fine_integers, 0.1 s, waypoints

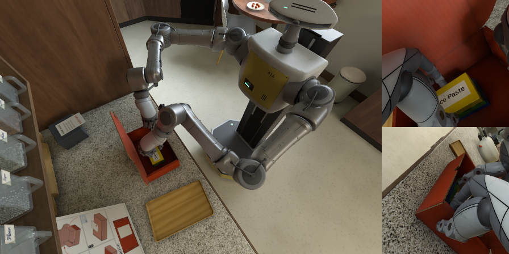R 661 -145 950, 28 1 -96, 2 100 2, 0, tips 18 49 133, 17 68 135, 7 48 67, -11 46 60. L 706 -19 956, 0 0 -100, -100 4 0, 31, tips 13 -18 134, 17 -82 135, 7 -48 68, -11 -46 60. Base. Camera 732 325 1647, -29 -44 -85, -84 55 0
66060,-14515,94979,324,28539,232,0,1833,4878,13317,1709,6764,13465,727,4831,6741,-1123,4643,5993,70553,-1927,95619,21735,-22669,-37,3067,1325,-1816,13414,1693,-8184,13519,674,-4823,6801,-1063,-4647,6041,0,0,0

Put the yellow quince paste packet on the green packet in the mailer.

66070,-14446,95008,262,28533,229,0,1836,8193,11505,2316,3323,11719,719,4852,6766,-1121,4588,6125,70553,-1927,95819,21774,-22651,-45,3300,1320,-1691,13421,1784,-8389,13530,673,-4692,6953,-1062,-4584,6051,-12,-6,0
